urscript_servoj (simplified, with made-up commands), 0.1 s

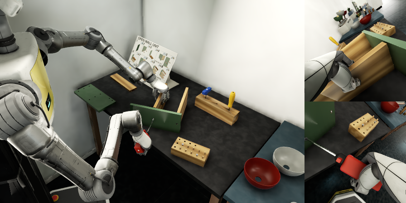R joints 25 12 -61 98 14 -97 106, 472 26 775, -29 32 -90, 74 -52 -42, 0, tips 17 39 130, 22 57 131, 6 49 130, -11 56 129. L joints 48 60 -80 91 50 -22 27, 675 296 843, 5 -2 -100, -82 57 -5, 10, tips 16 -32 134, 27 -57 136, 6 -57 135, -11 -57 132. Torso joints 823. Base. Camera 313 -802 1736, 21 76 -61, 96 -26 0
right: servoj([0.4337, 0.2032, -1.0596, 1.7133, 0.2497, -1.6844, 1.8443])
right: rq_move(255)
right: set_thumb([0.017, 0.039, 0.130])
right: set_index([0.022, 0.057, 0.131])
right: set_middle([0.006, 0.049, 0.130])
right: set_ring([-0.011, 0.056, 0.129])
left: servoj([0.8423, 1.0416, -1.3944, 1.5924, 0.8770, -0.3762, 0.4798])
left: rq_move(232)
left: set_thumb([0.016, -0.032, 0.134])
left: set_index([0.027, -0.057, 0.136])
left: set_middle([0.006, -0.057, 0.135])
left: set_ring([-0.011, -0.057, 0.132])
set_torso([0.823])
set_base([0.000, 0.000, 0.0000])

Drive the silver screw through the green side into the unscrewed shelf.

right: servoj([0.4428, 0.1941, -1.0587, 1.7014, 0.2516, -1.6856, 1.8439])
right: set_thumb([0.010, 0.060, 0.123])
right: set_index([0.022, 0.043, 0.126])
right: set_middle([0.005, 0.048, 0.130])
right: set_ring([-0.011, 0.055, 0.129])
left: servoj([0.8349, 1.0318, -1.4040, 1.5754, 0.8818, -0.3649, 0.4698])
left: rq_move(255)
left: set_thumb([0.019, -0.069, 0.118])
left: set_index([0.021, -0.036, 0.125])
left: set_middle([0.006, -0.046, 0.129])
left: set_ring([-0.011, -0.052, 0.129])
set_base([0.000, 0.000, 0.0001])
